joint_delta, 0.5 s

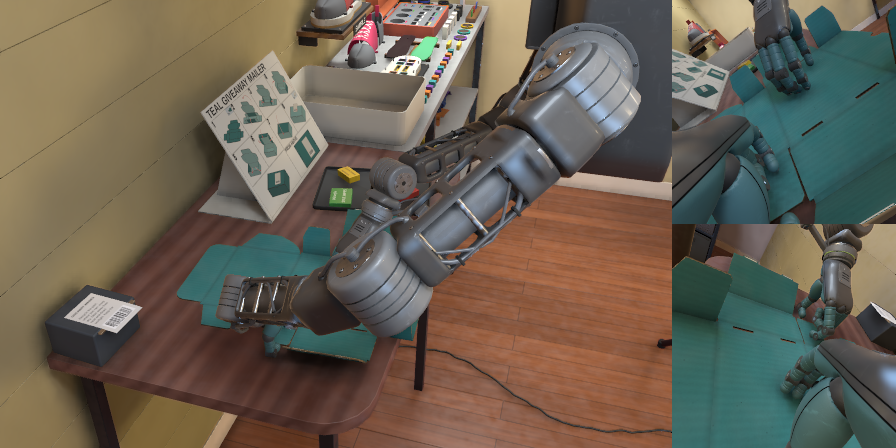R joints 12 28 -53 99 35 -47 -14, 393 -24 857, 0 1 -100, 49 87 1, 67, tips 15 7 124, 21 88 126, 4 90 125, -12 91 122. L joints 45 38 -81 67 115 -44 -88, 492 162 839, 1 -10 -100, -5 99 -10, 28, tips 17 -17 107, 16 -77 108, 6 -43 74, -10 -40 66. Torso joints 610. Base. Camera 71 1099 1741, 26 -80 -54, -95 -30 -2

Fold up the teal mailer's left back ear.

R489508497489506524488504t501496500i500502500m500499501r500501500 L497485497501492510512499t499500500i500500500m500500500r500500500 T498 B500500500
